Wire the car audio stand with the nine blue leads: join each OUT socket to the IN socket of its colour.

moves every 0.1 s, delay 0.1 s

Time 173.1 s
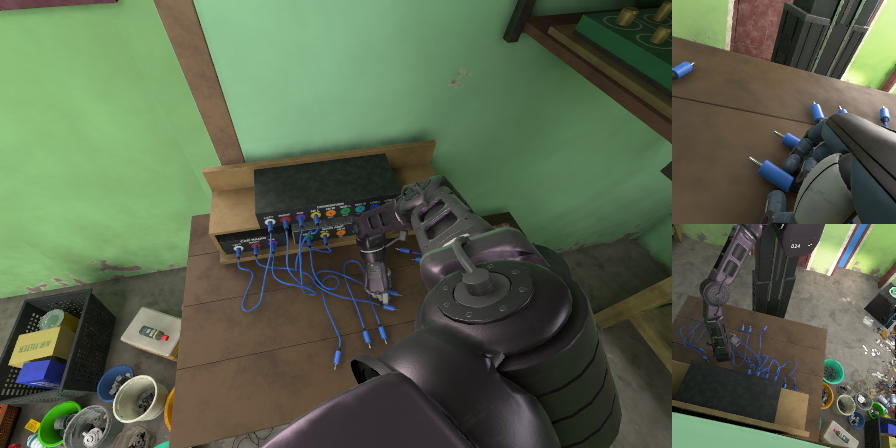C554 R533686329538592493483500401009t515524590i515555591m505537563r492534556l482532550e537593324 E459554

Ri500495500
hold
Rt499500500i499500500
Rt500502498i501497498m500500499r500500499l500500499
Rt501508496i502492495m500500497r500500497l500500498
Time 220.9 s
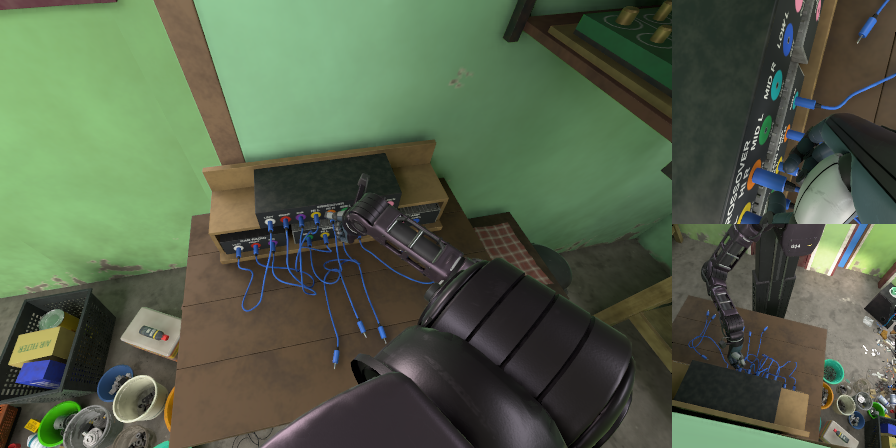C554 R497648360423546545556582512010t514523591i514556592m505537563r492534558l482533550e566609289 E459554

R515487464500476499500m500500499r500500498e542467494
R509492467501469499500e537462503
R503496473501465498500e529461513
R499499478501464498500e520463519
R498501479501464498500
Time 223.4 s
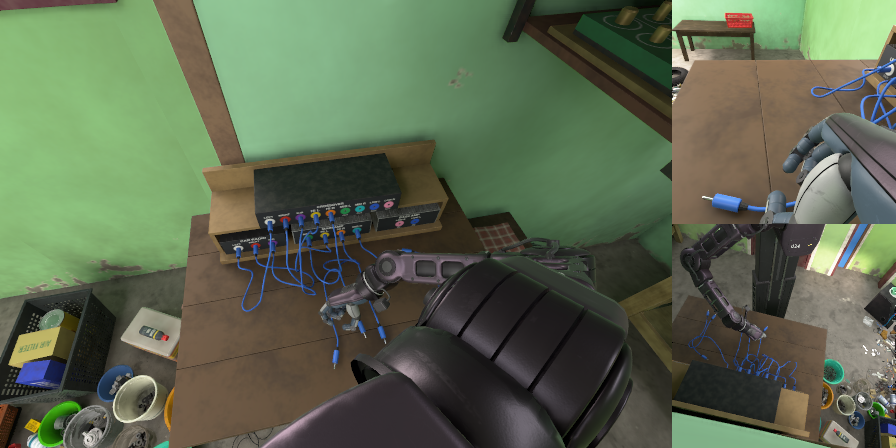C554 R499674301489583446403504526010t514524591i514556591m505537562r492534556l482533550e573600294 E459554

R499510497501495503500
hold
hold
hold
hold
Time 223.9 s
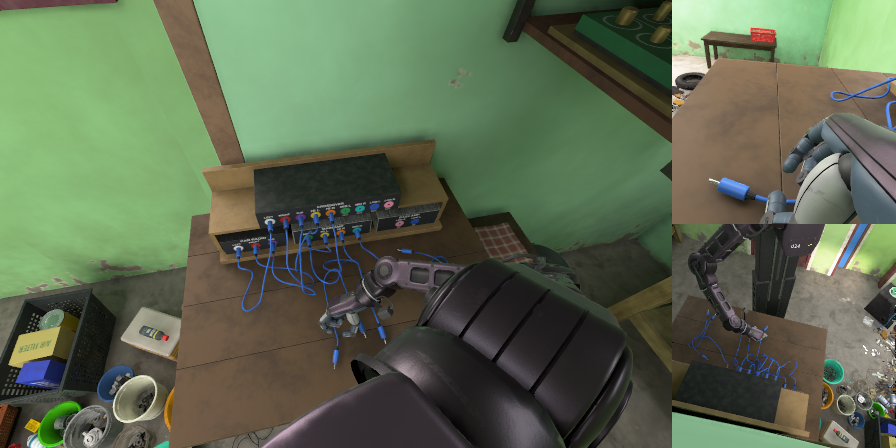C554 R499677300489584446402500519010t514524591i514556591m505537562r492534556l482533550e571603293 E459554

hold
R499499500
hold
hold
R499500500
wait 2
R498502490
R497503480500499499500
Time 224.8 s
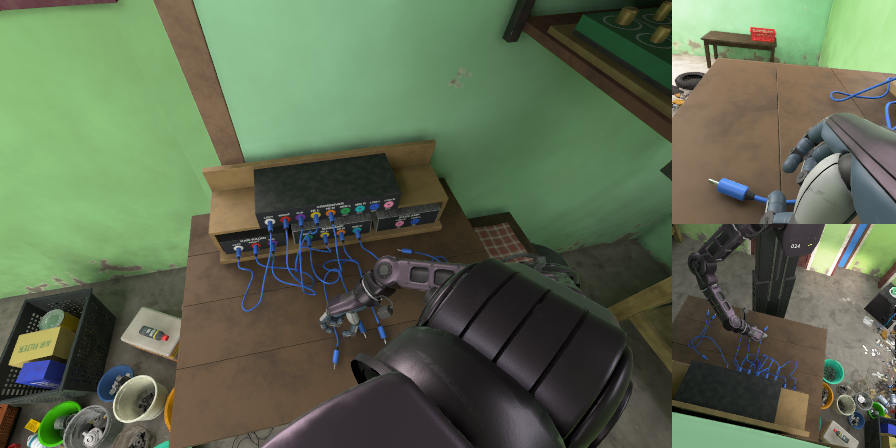C554 R499677299489584446402500519010t514524591i514556591m505537562r492534556l482533550e572603292 E459554

R496506475500498499500
R497509477
R498513485
R498515494
R499514499
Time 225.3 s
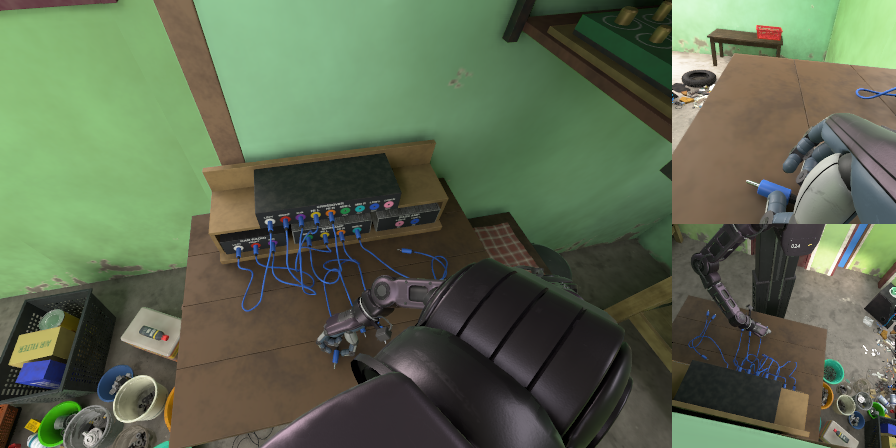C554 R498682291491584446401501517010t514524591i514556591m505537562r492534556l482533550e572605289 E459554

R499511500
R499507500
hold
hold
hold
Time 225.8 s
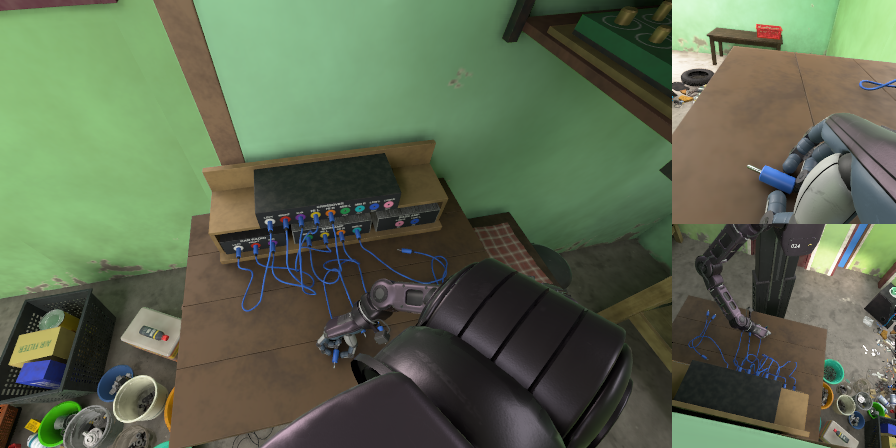C554 R498686291491584446401500517010t514524591i514556591m505537562r492534556l482533550e569608288 E459554

Rt500504500i500495500
hold
Rt500504500i501495500
Ri501495500
Ri501495500
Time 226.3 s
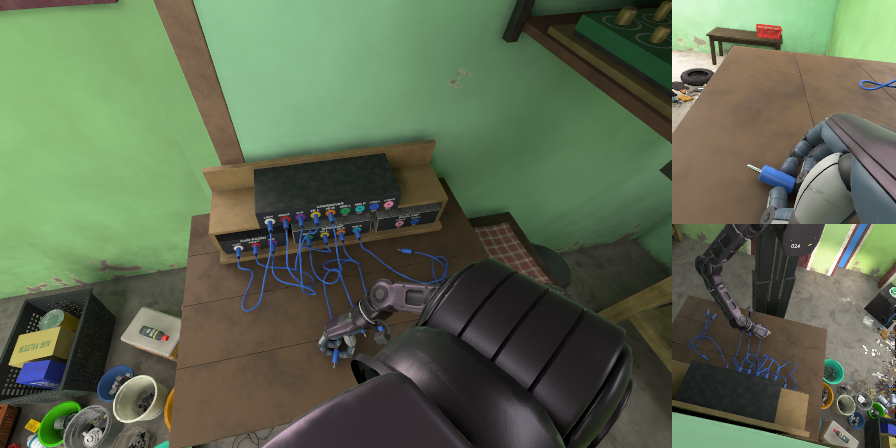C554 R498686291491584446401500517004t515527591i515551592m505536562r492534556l482533550e569608288 E459554

Rt500498499i500499499
Rt501504497i501494496m500500499r500500498l500500499
Rt501510495i502489494m500500497l500500498
Rt501514494i502487493r500500497
Rt501513494m500500497l501500498
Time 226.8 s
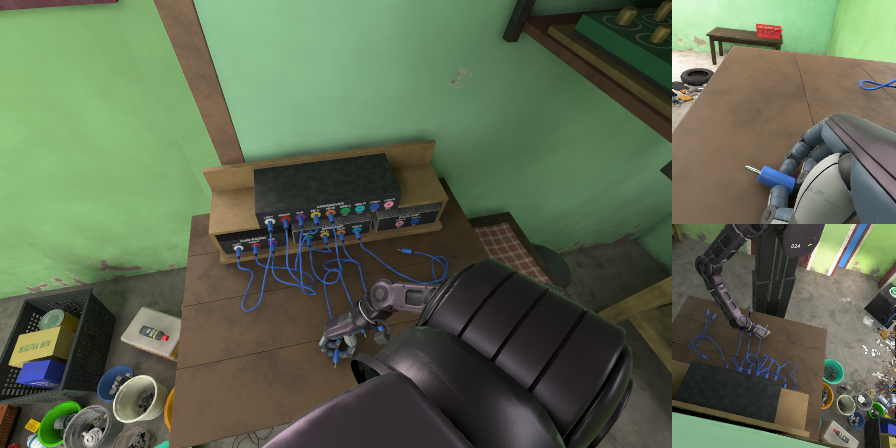C554 R498686291491584446401500517001t515528590i517547591m505537560r492534554l482533548e569608288 E459554

Ri501488493m500500497r500500498l501500498
Rt502513494r500500498
Rm500500497r500500498l500500498
Rr500500498l500500498
hold
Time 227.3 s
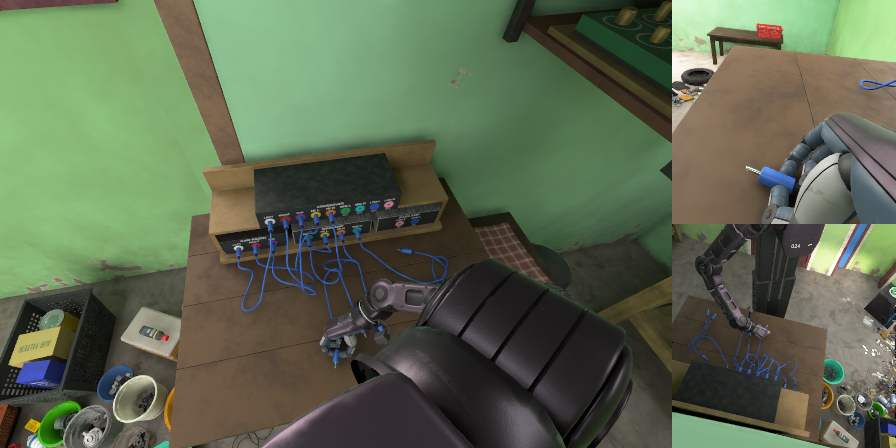C554 R498686291491584446401500517001t515528590i516547591m505537555r492534551l482533546e569608288 E459554

Rt501509496i502491496m500500498r500500498l500501498
R499499500t500506498i501494498r500500498
R499492501500502500500i501494497m500501498r500500498
R500485502500506499500i500493496r500501498l500501499
R501481505500514497500t501507497
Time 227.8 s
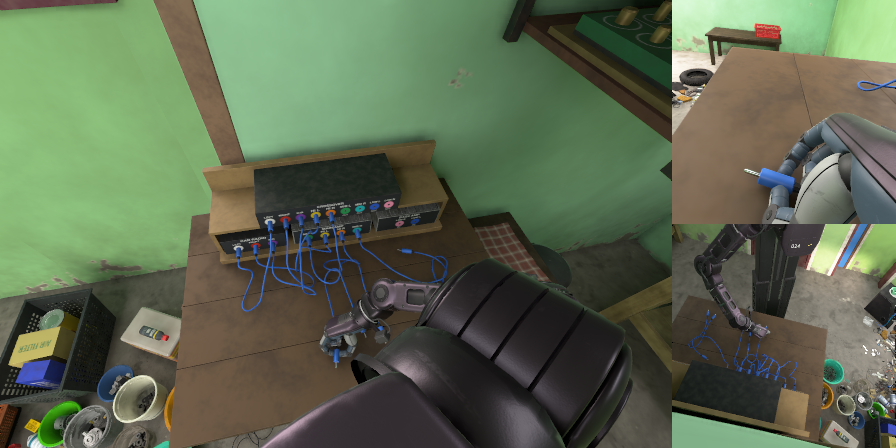C554 R498684291490584446402501519002t514528590i516548592m505537553r492534549l482534544e570607288 E459554

R501480508499521495500
R502482510499526495500
R501483511498530494500t501508496i501491495r499501499e518486490
R500485511497532495500t502510496i502490494e515499471
R500488512496533495500t502511495i503489493e509511452
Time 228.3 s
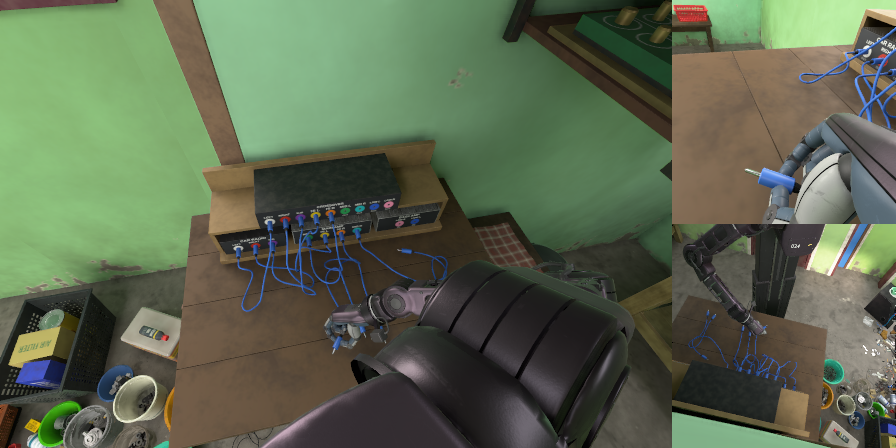C554 R499674296474584452421510561002t514528590i516548592m505538553r491535547l482535543e580599284 E459554

R502490512496533495500t502512494i502488492r500501500e501518441
R503492513495533494500t502513493i500487491
R504493513495533495500t502514493i503486491
R503494513494534496500
R503495513493533497500
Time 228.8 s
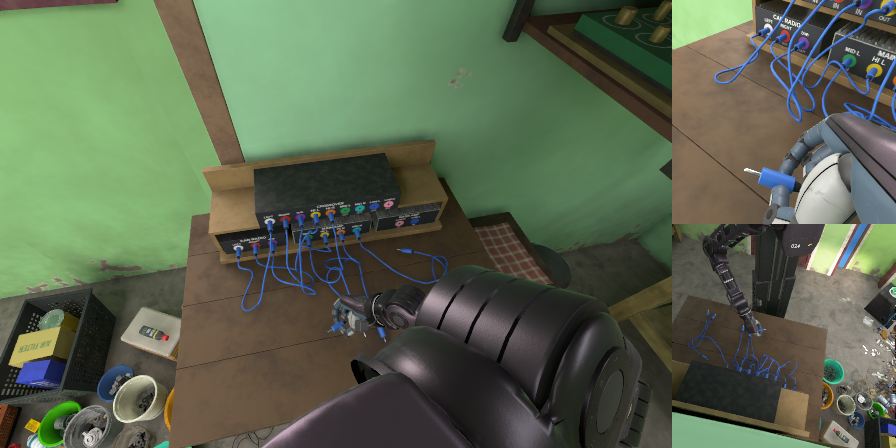C554 R500669304457583465468522592001t514529590i516547592m505538553r491536547l482535543e576608256 E459554

R502495513493533497500
R501494513493532498500
R501494513492532499500e471513480
R501494514492532500500e482509496
R501493515492532500500e490507506
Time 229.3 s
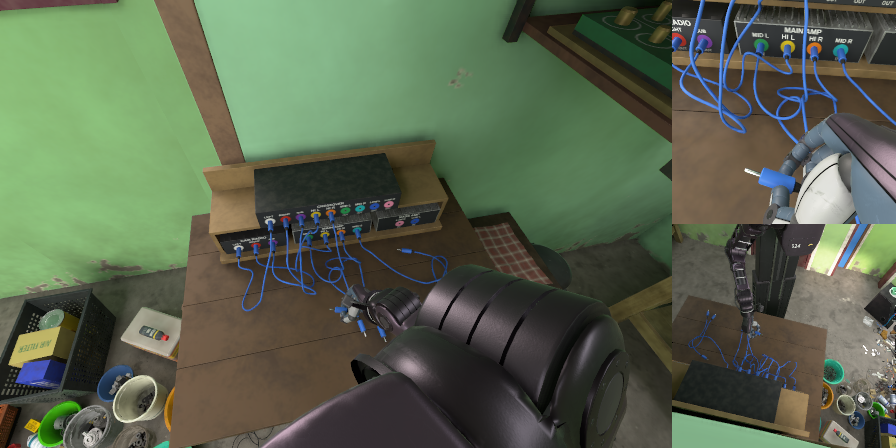C554 R502666312444581483523535591001t514529590i516547592m505538553r491536547l482535543e562616243 E459554

R501492516491532502500e493507512
R502492517491531503500e495506517
R502491519491531505500e496506520
R502490521491531506500e495506521
R502489523491530508500e491507520
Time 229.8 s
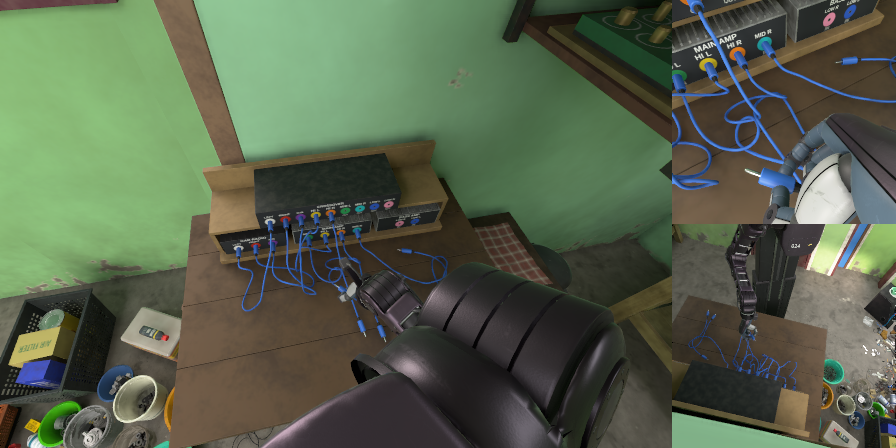C554 R503662321435576505563550560001t514529590i516547592m505538553r491536547l482535543e558619251 E459554

R503488526491529509500e496504526
R504486530491527512500e512496539
R505485535491525514500t502512494i502488493e520490545
R505486540492522516500t502513493i502487492e518488545
R503487544494519516500e514486542
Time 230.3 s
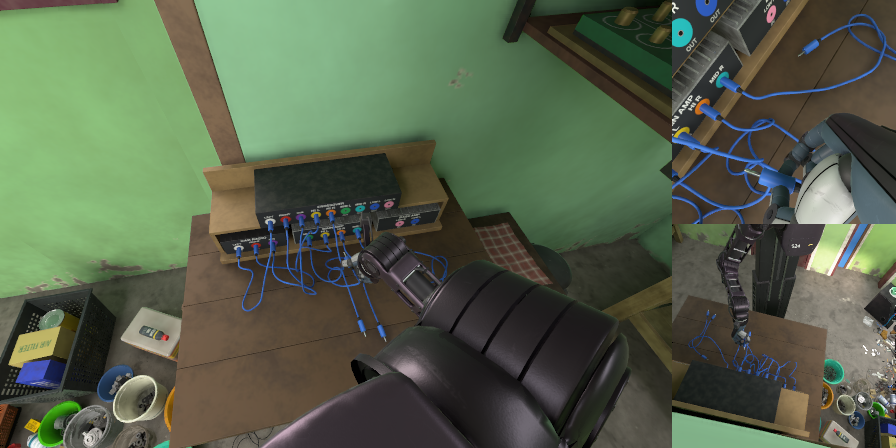C554 R505654339426562526567571519001t514529590i516547592m505538553r491536547l482535543e563617269 E459554

R500490544496515513500e510485541
R498494542498511509500e502489536
R497498534499507505500e494496526
R496500525500503503500
R497500514t502509496i501490494
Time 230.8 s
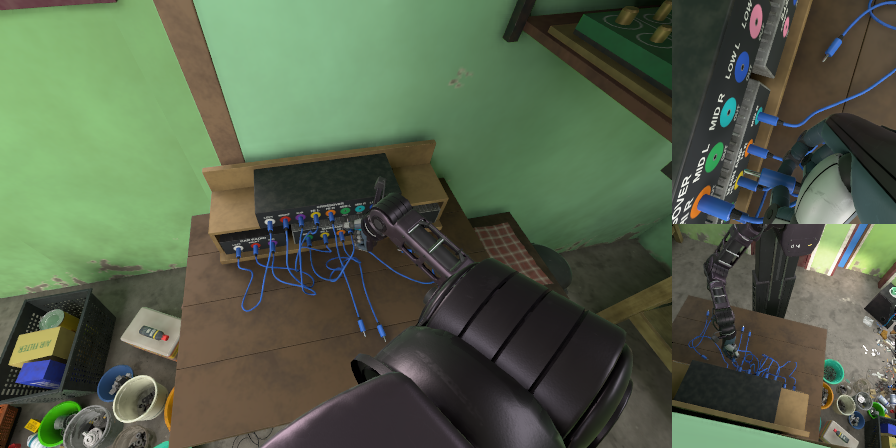C554 R505651358423552537558582505001t514529590i516547592m505538553r491536547l482535543e563613285 E459554

R499501504500500500500t502506498i500493497
hold
hold
hold
R497503503
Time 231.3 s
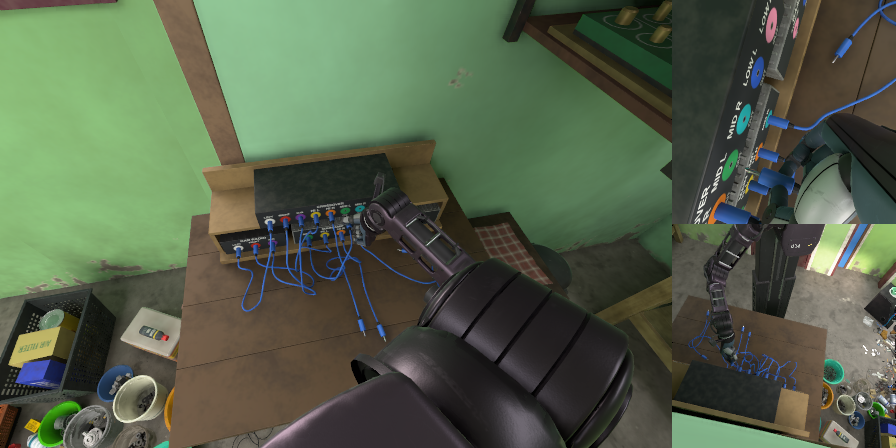C554 R505652359423552537557582504002t515528590i515548593m505538553r491536547l482535543e562613286 E459554

R495505506
R495504507
R497501505
R499499503
R500498501
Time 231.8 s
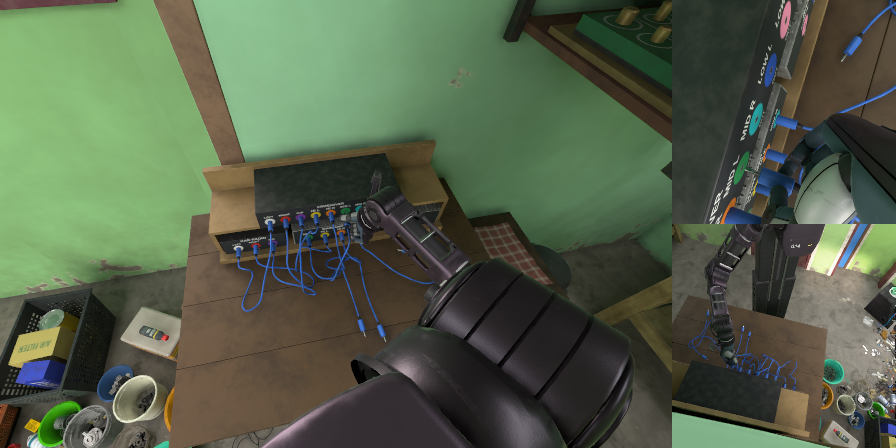C554 R504653362423552537557582504002t515528590i515548593m505538553r491536547l482535543e560613288 E459554

R499497500
R499496500
R499498502
R499500503
Rt500508497i502491494
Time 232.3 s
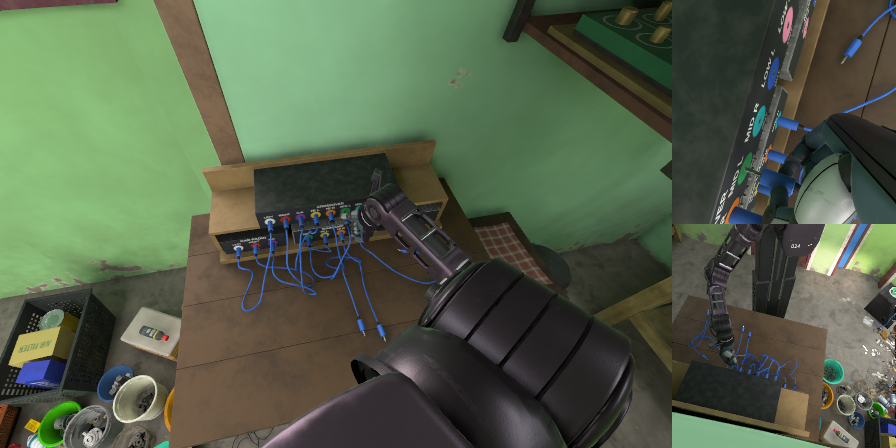C554 R504652363423552537558582504002t514528590i515548593m505538553r491536547l482535543e560613289 E459554

R498500502t501509496i502489493
Rt502510495i503488492
Rt502512495i501487492
Rt503513494i500487492
Rt502511495i502488493
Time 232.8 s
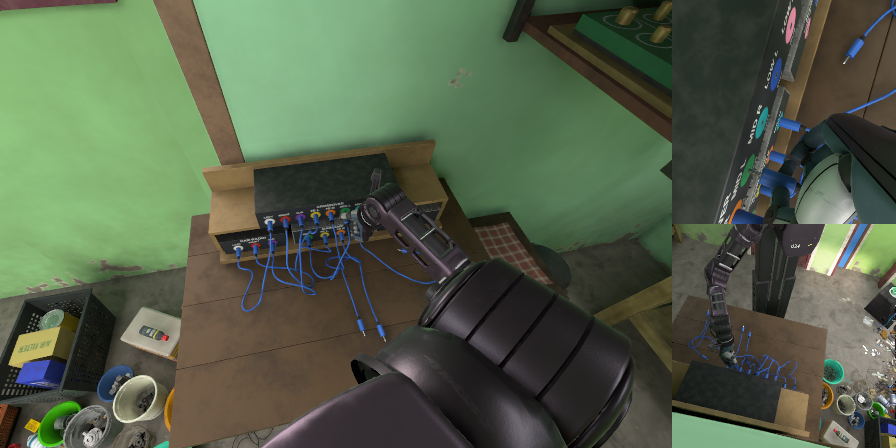C554 R504652363423552537557582504001t514529590i516547592m505538553r491536547l482535543e560613289 E459554

Rt502507497i502492495
R499498501502504500500t502510495i502489493
R499497502504509500500t502511495i502488493
R498496505504509500500t502514493i501485490
R496496510t503516491i502483488
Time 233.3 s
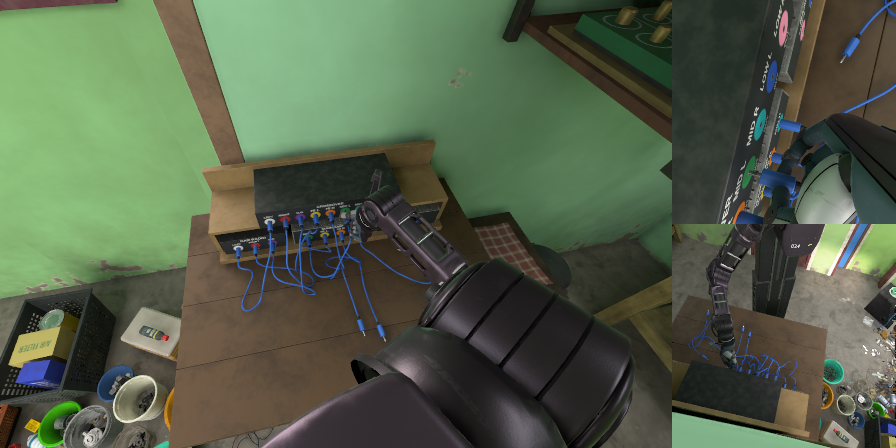C554 R504652364427551545558582502001t513529590i515547592m505538553r491536547l482535543e558615287 E459554

R496498513501502500500t504519489i504482487
R497499513t504521487i505480485
R497498512t505522486i505478483
R496499510t506523485i506477482
R498499504
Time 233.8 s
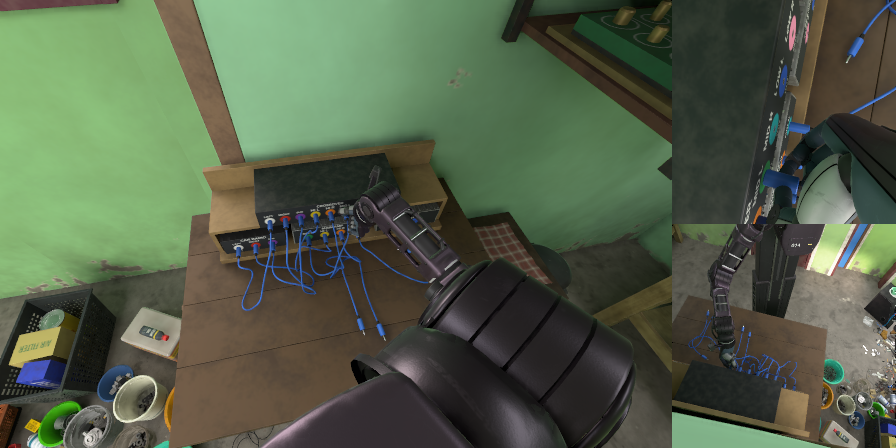C554 R503651368427550547558582501000t512530589i515548592m505538553r491536547l482535543e556615290 E459554

R499500498
R500500496
hold
Rt504522485i505478483
Rt504518489i504482488m500501499r500501499l500501499
